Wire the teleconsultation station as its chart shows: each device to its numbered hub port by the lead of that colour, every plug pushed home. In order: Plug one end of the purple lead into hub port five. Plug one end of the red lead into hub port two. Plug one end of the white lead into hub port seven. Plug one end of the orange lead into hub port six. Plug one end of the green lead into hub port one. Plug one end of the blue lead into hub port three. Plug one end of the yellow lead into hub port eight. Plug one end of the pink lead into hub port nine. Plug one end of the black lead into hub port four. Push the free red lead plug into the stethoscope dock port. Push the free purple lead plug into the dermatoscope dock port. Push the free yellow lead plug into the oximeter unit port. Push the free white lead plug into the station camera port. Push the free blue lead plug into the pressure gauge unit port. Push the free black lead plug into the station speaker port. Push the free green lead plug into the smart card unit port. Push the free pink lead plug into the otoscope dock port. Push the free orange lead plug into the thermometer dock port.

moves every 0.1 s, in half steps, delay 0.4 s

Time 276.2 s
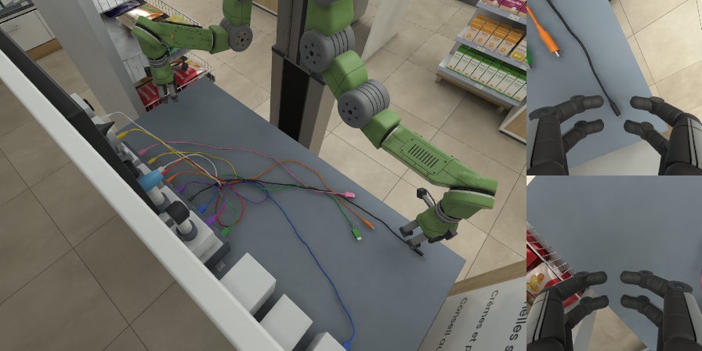C558 R419687450500600500520500402015t519484630i518516630m482516631r482484631e480649489 L615693315502600495596500530030t518526630i518479630m482479631r482521631e567628380

L497502497503464503500t500499500i500501500m500501500r500499500
L497502497501470502500t500498501i500498501m500498501r500502501
L499500498501478502500
L498498501501488502500
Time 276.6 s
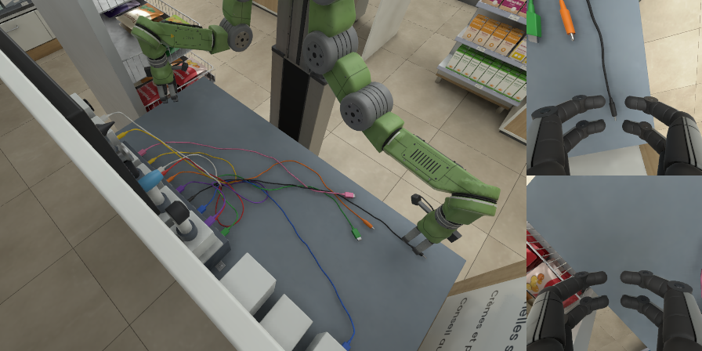C558 R419687450500600500520500402015t519484630i518516630m482516631r482484631e480649489 L614694313501600498584500555023t518521630i518481630m482481630r482519630e568627377

hold
hold
L501498502499500498500
hold
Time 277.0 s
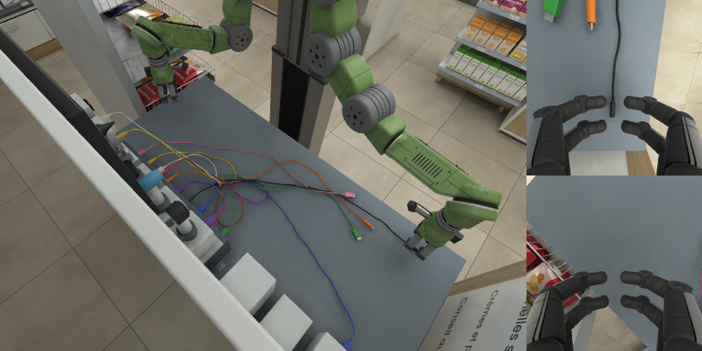C558 R419687450500600500520500402015t519484630i518516630m482516631r482484631e480649489 L614695312500600500570500572021t518519631i518482630m482482630r482518630e569627375

hold
hold
L497514503500504500500
L494530502500508500500
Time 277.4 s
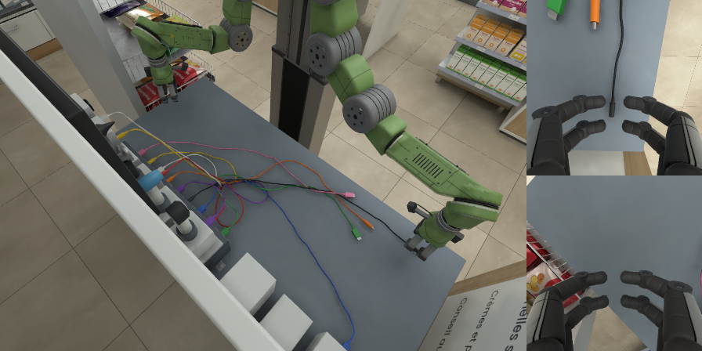C558 R419687450500600500520500402015t519484630i518516630m482516631r482484631e480649489 L614695312500600500568500573021t518519631i518481630m482481630r482519630e569627375

L494540502500508500500
L498540501500506500500t500497500i500502500m500502500r500498500
L500538503t500495500i500505500m500505500r500495500
L500528503t500495500
L500514503t500496500i500505500m500505500r500495500
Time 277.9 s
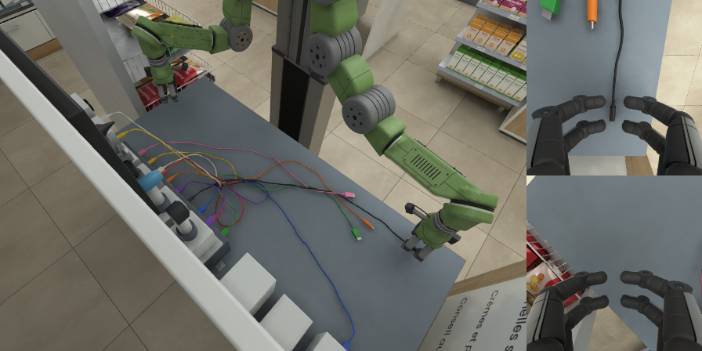C558 R419687450500600500520500402015t519484630i518516630m482516631r482484631e480649489 L613698313500600500570500571021t518519631i518481630m482481630r482519630e569628375

Lt500497500i500505500m500505500r500495500
hold
Lt500497500i500504500m500500501r500498500
L497504503t500497500i500505500m500499500r500501500
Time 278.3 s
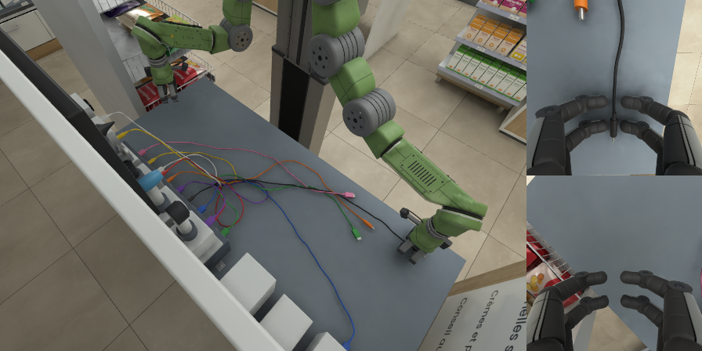C558 R419687450500600500520500402015t519484630i518516630m482516631r482484631e480649489 L613706312500600501572500569013t518514631i518485630m482485630r482515630e570629374

Lt500496500
Lt500496500i500504500
Li500505500
Lt500496500
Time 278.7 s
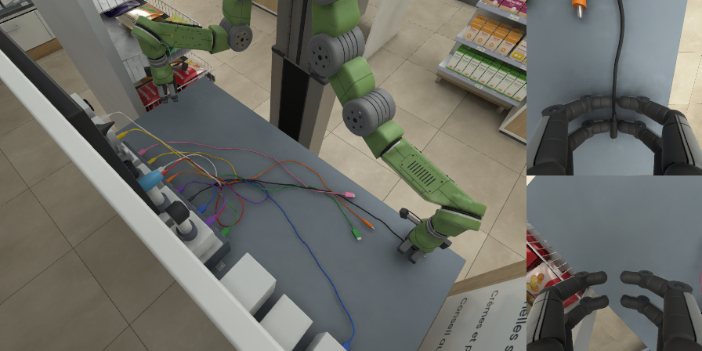C558 R419687450500600500520500402015t519484630i518516630m482516631r482484631e480649489 L613706312500600500572500569005t518511630i518490630m482488630r482512630e570629374

Lt500498498i500505497m500505498r500495498
Lt500490492i500516488m500517490r500483490
Lt500483486i500525479m500525481r500475481
Lt500481485i500527477m500526479r500474479
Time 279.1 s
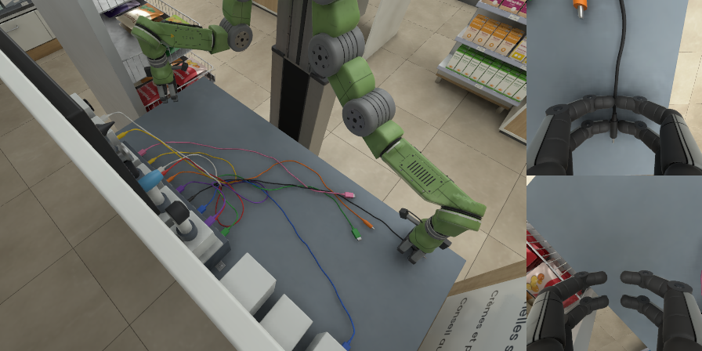C558 R419687450500600500520500402015t519484630i518516630m482516631r482484631e480649489 L613706312500600500572500569000t518508631i518492631m482487630r482513630e570629374

Lt500482487i500526479m500526481r500475481
hold
Lr500474481
Lt500482486i500527478
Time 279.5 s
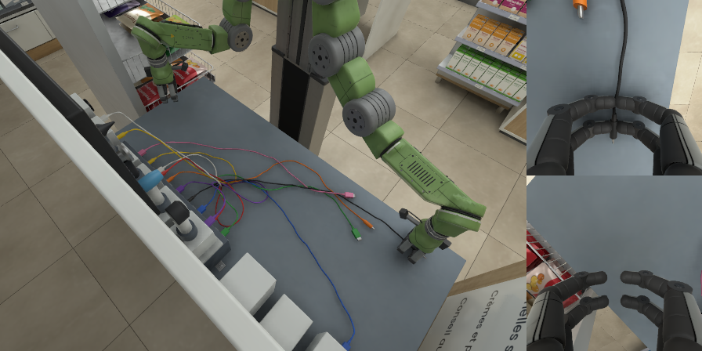C558 R419687450500600500520500402015t519484630i518516630m482516631r482484631e480649489 L613706312500600500572500569000t518507629i518494629m482490629r482510629e570629374

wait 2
L500492503e501494502
L500482503m500526480e500492503
Re500500500 L500466503e498490504
L494454499500502500500i500527477
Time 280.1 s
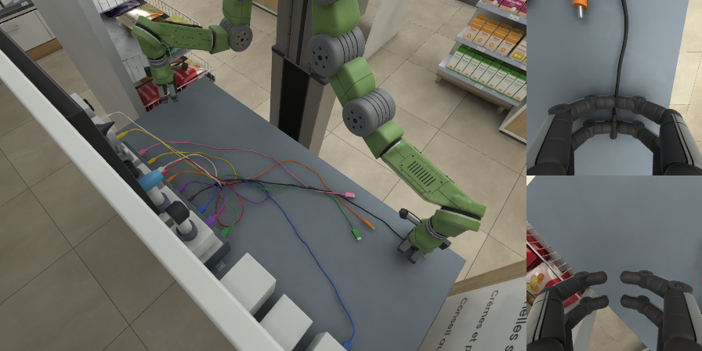C558 R419687450500600500520500402015t519484630i518516630m482516631r482484631e480649489 L613706312500600500572500569000t519506629i518494629m482490629r482510629e570629374

L473438483500516500500
L446432466500528500500
L426442457500536500500
L412458456501538502500
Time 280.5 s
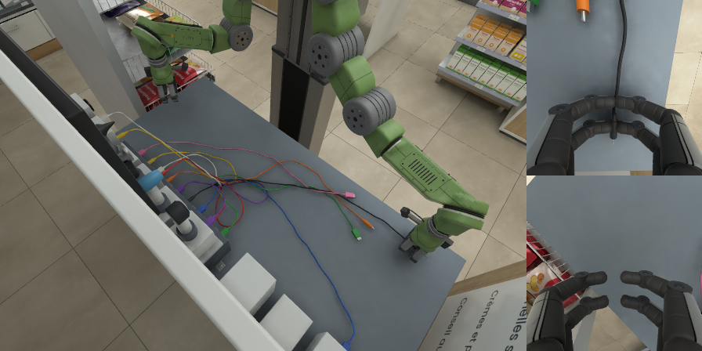C558 R419687450500600500520500402015t519484630i518516630m482516631r482484631e480649489 L613703312500600500572500569000t519506630i518494630m482490629r482510629e569628375

L402478459501540502500
L393490464501540502500
L390496474498538501500
L388496483498538501500
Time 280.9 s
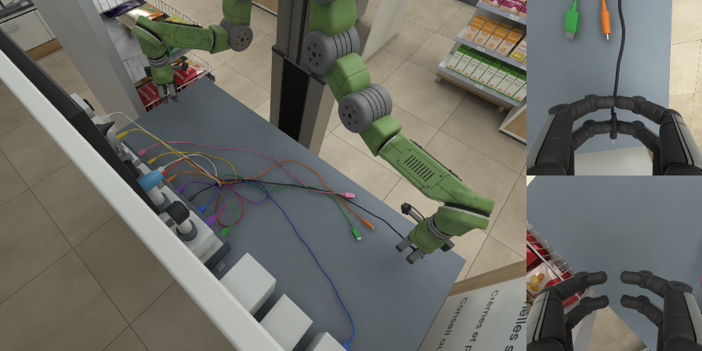C558 R419687450500600500520500402015t519484630i518516630m482516631r482484631e480649489 L604690306500600500583500556000t519506630i518494630m482490629r482510629e565625373

L388498496500538503500
L388496502500538503500
L388496509500538500500
L388496514500538500500
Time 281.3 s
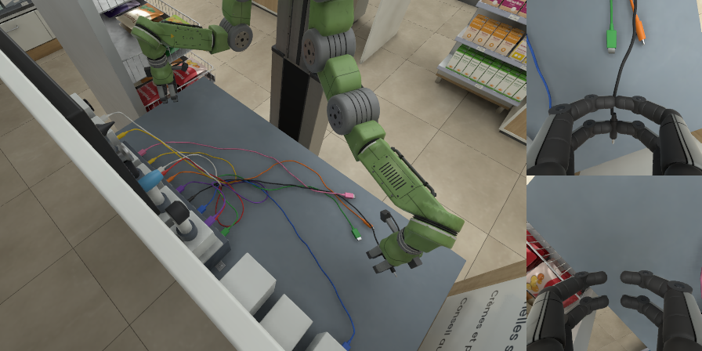C558 R419687450500600500520500402015t519484630i518516630m482516631r482484631e480649489 L582688298500600500595499530000t519506630i518494630m482490629r482510629e557625371

L388496522500538503500e462500523
L391500528500538503500
L394510532500538500500
L400524536500538500500
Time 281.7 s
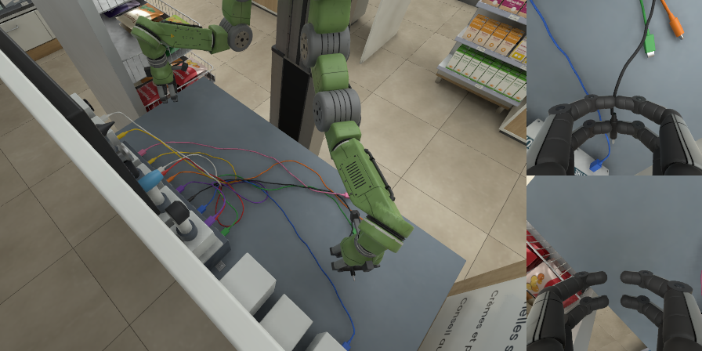C558 R419687450500600500520500402015t519484630i518516630m482516631r482484631e480649489 L558687297501600500600499502000t519506630i518494630m482490629r482510629e547626374

L412536531501538502500
L425546522500538503500
L446544500500538503500
L466536484500538503500
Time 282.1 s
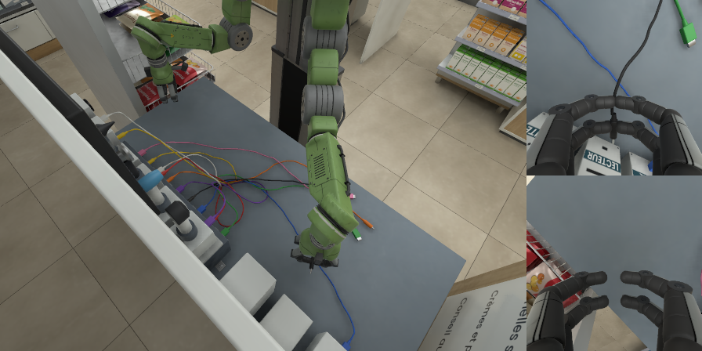C558 R419687450500600500520500402015t519484630i518516630m482516631r482484631e481648489 L534688302501600500597499474000t519506630i518494630m482490629r482510629e540627379

L479528478498532501500
L486520483498524501500
L492510491498514501500t500481485
hold
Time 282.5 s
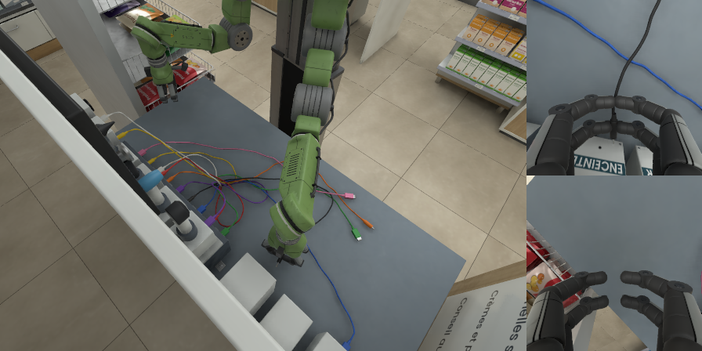C558 R419687450500600500520500402015t519484630i518516630m482516631r482484631e481649489 L518697306501600501586500448000t519506630i518494630m482490629r482510629e535630381

hold
hold
hold
hold
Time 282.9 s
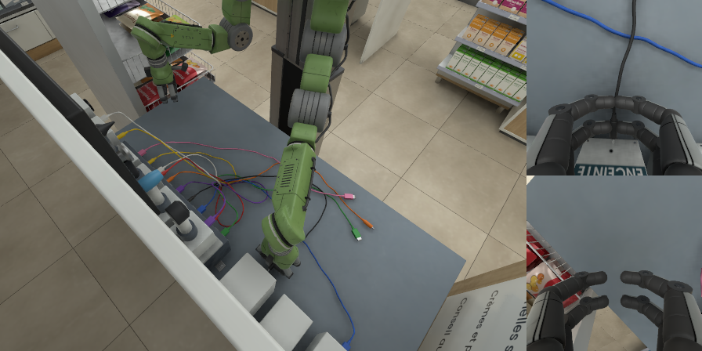C558 R419687450500600500520500402015t519484630i518516630m482516631r482484631e481648489 L514702302500600500575500433000t519506630i518494630m482490629r482510629e533629376

L501498502
hold
L504498502
hold
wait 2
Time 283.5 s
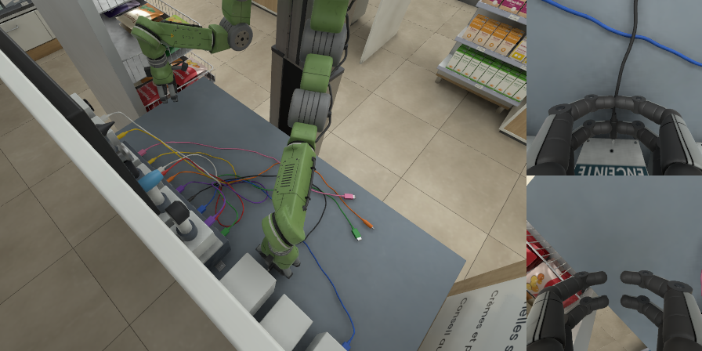C558 R419687450500600500520500402015t519484630i518516630m482516631r482484631e481648489 L514702302500600500575500433000t519506630i518494630m482490629r482510629e533629376

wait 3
L491498495
L481498490500502500500
L483498488
L490498490
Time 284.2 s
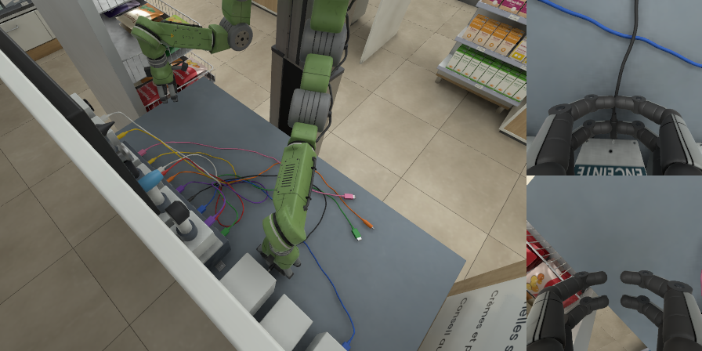C558 R419687450500600500520500402015t519484630i518516630m482516631r482484631e481648489 L515702302500600500575500433000t519506630i518494630m482490629r482510629e533629376

L493496495
L495496497
L496496498
Lm500527480
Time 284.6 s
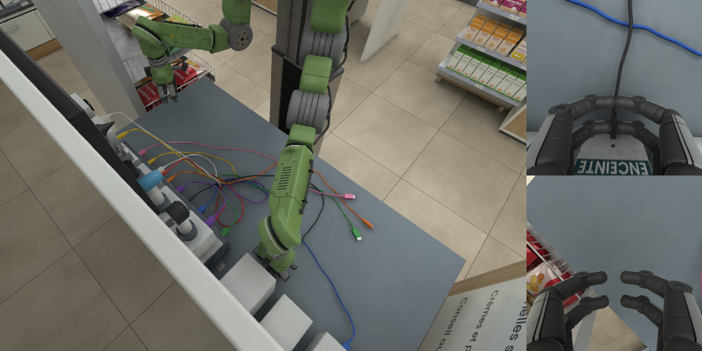C558 R419687450500600500520500402015t519484630i518516630m482516631r482484631e481648489 L512702300500600500574500433000t519506630i518494630m482490629r482510629e532628374

hold
hold
L492496494
L487494487i500528476
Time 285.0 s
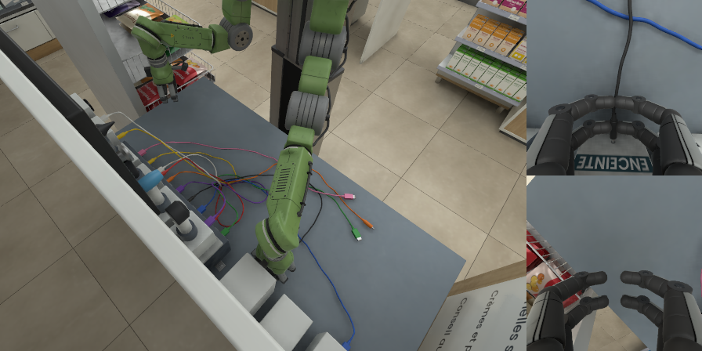C558 R419687450500600500520500402015t519484630i518516630m482516631r482484631e481648489 L511702299500600500574500433000t519506630i518494630m482490629r482510629e531628372

L486494486
L487494487
L487494487
L487494485
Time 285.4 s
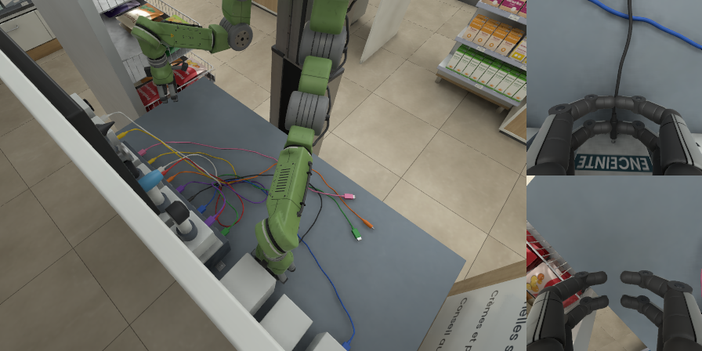C558 R419687450500600500520500402015t519484630i518516630m482516631r482484631e481648489 L511702299500600500574500433000t519506630i518494630m482490629r482510629e531628372

L490494488
Lr500473480
hold
hold
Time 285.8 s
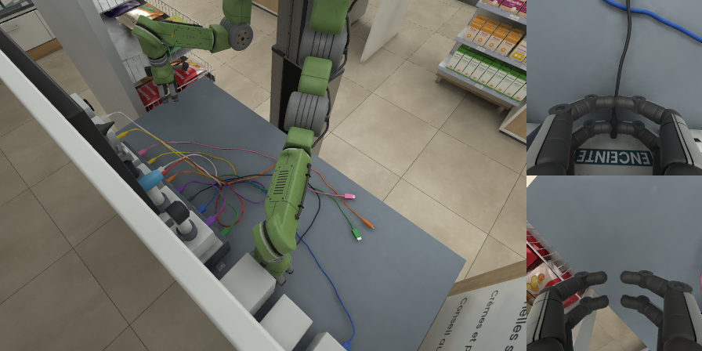C558 R419687450500600500520500402015t519484630i518516630m482516631r482484631e481649489 L509701297500600500574500433000t519506630i518494630m482490629r482510629e530627370

L499494498
L504496505
Lm500527479r500473479
L502498506
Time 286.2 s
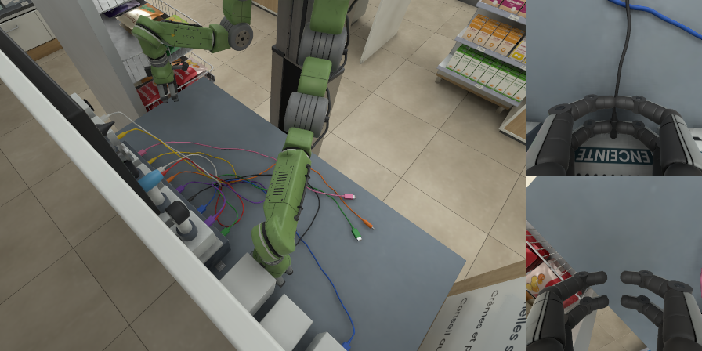C558 R419687450500600500520500402015t519484630i518516630m482516631r482484631e480649489 L509701297500600501574500433000t519506630i518494630m482490629r482510629e530627369

hold
hold
L500498503
L498498501t500487490i500520484m500520486r500480486
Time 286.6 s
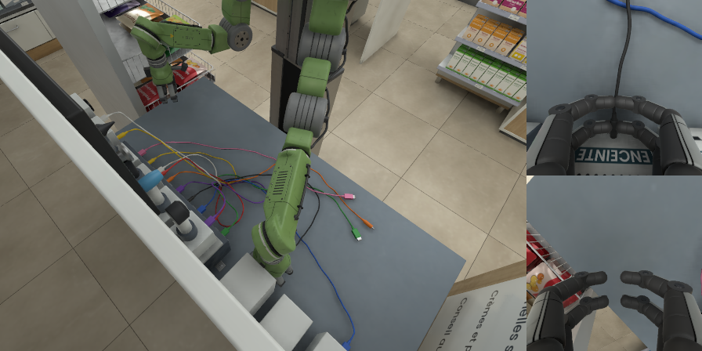C558 R418687450500600500520500402015t519484630i518516630m482516631r482484631e480648489 L509701297500600500574500433000t519506630i518494630m482490630r482510629e530627371

Lt500499497i500504495m500506496r500494496
Lt500508501i500492500m500496501r500504501
Lt499509501i500490500m500494501r500506501
Lt499509502i500489501m500494501r500506501
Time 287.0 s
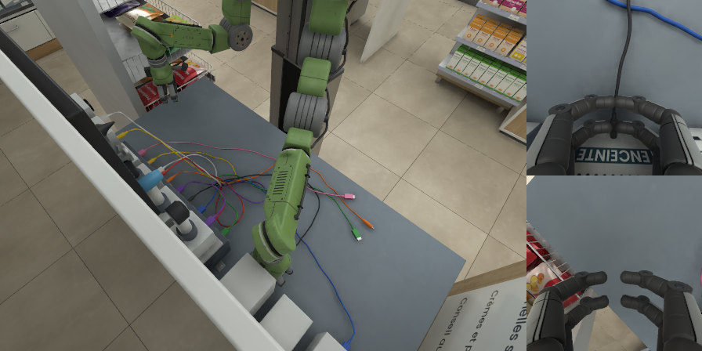C558 R419687450500600500520500402015t519484630i518516630m482516631r482484631e481648489 L509701297500600500574500433000t519506630i518494630m482490630r482510629e530627371

Lt500503501i500495501
Lm500499500r500501500
L503492503t500499500i500501500
L504482505m500501500r500499500
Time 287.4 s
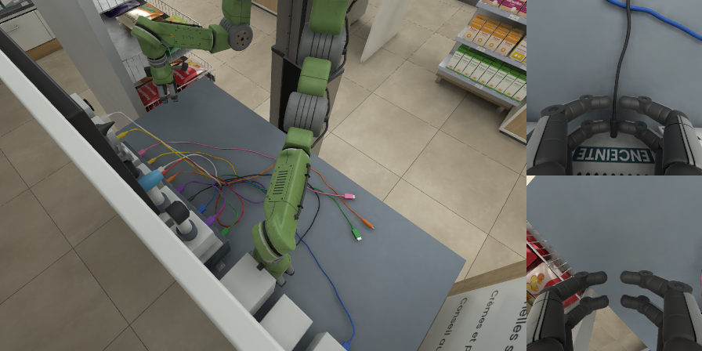C558 R419687450500600500520500402015t519484630i518516630m482516631r482484631e481648489 L509701297500600500574500433011t518514631i518487630m482486630r482514630e530627370

L506468508
L509456511
L520448518497500503500
L536442528492502506500
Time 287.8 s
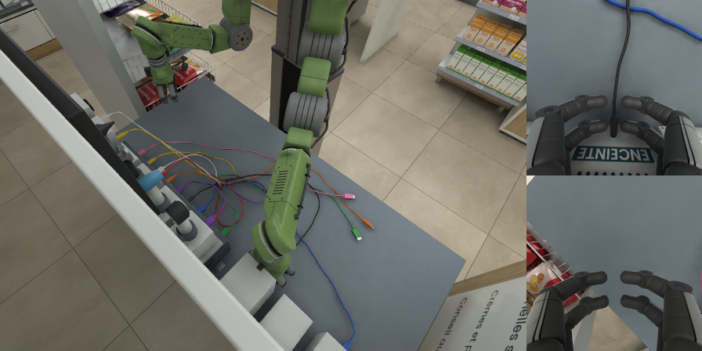C558 R419687450500600500520500402015t519484630i518516630m482516631r482484631e481648489 L509700297500600500574500433016t518516631i518484631m482484631r482516631e530627370

L549440538489502512500
Re499502498 L556444540487502513500e535500567
L553466537489500512500
L544498531492500509500
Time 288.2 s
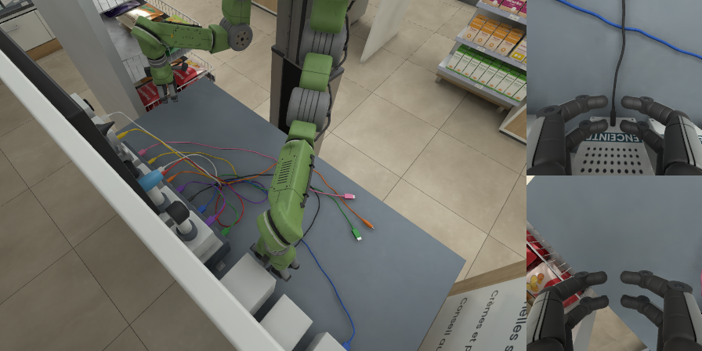C558 R419687450500600500520500402015t519484630i518516630m482516631r482484631e481648489 L512691299499600498574500433015t518516631i518484631m482484631r482516631e532627374

L528514521
L513510510498500501500
hold
hold
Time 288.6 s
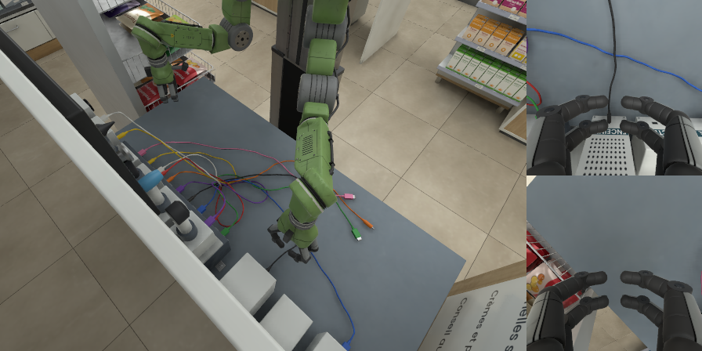C558 R419687450500600500520500402015t519484630i518516630m482516631r482484631e481649489 L523682307490599489573500432015t518516631i518484631m482485631r482516631e539628388

hold
Lt500497501i500501502m500501502r500499502
Lt500483507i500500511m500500511r500497511
Lt500466508i500505519m500505519r500499520
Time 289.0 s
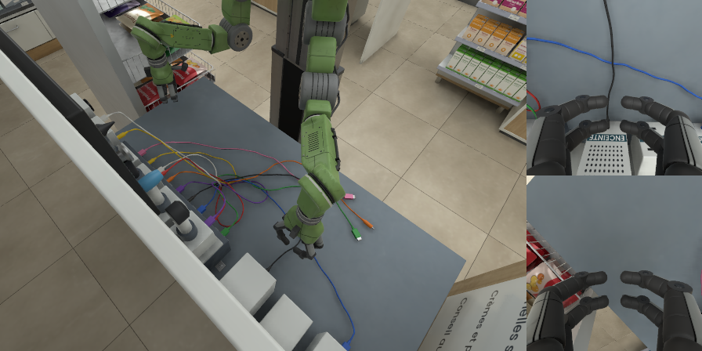C558 R419687450500600500520500402015t519484630i518516630m482516631r482484631e480649489 L525684308488599488573500432015t518516631i518484631m482485631r482516631e540629393

Lt500454500i500507520m500506520r500499521
Lt500461492i500507513r500493512
Lt500471487m500506504
Lt500481487i500520498m500505500r500493500
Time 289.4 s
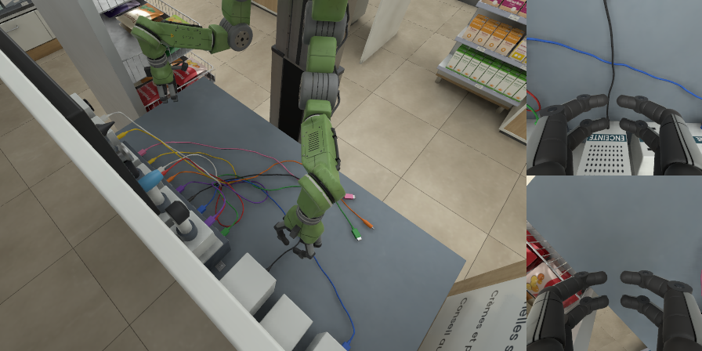C558 R419687450500600500520500402015t519484630i518516630m482516631r482484631e480649489 L525684309488599488573500432006t518505637i518484638m482484639r482515639e540629393

Lt500490492i500515498m500504499r500496499
Lt497497495i500529490m500511490r500492492
Lt488509499i500525474m500506477r500493477
Lt485518501i500520458m500498461r500499460
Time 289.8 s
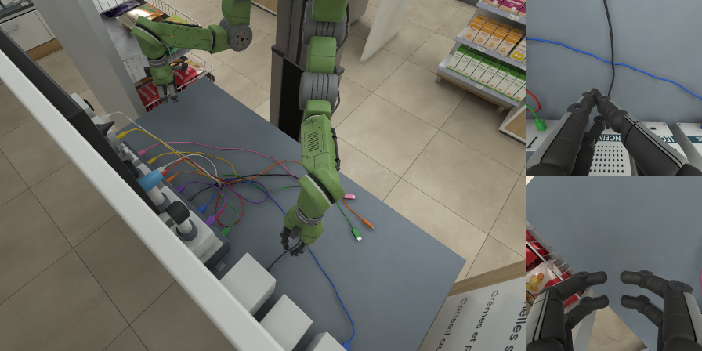C558 R419687450500600500520500402015t519484630i518516630m482516631r482484631e480649489 L525684309488599488573500432000t518476643i518467658m482489655r482511655e540629393

Lt488519502i500514460m500496464r500504460
Lt496511501i500504473m500495475r500505477
Lt497507500i500495493m500496490
Li500496497m500497497r500502496
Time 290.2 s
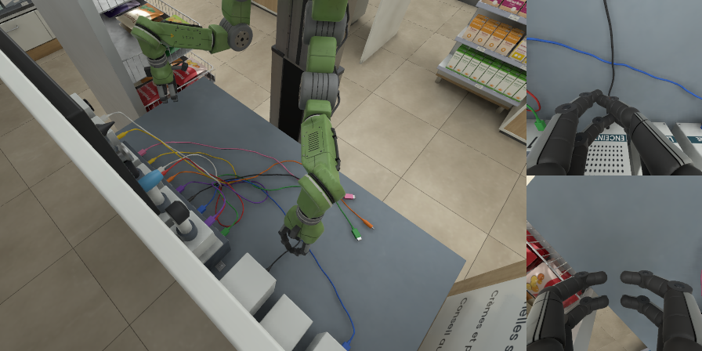C558 R419687450500600500520500402015t519484630i518516630m482516631r482484631e480649489 L525684309488599488573500432000t510484644i518479648m482495641r482506643e540629393

Lt498502501i500498497m500498498
L515492509t499499501i500500496m500499499
L541480521
L566484536
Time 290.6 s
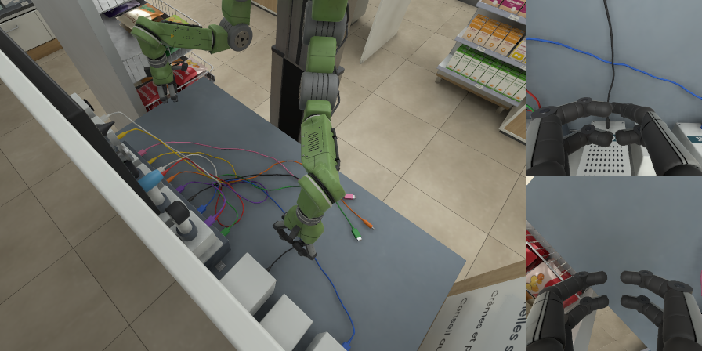C558 R419687450500600500520500402015t519484630i518516630m482516631r482484631e480649489 L525684309488599488573500432000t501501645i518488613m482490609r482510612e540629393

L585502547
L593516550t500499500i500501499
L594520552
L594520552
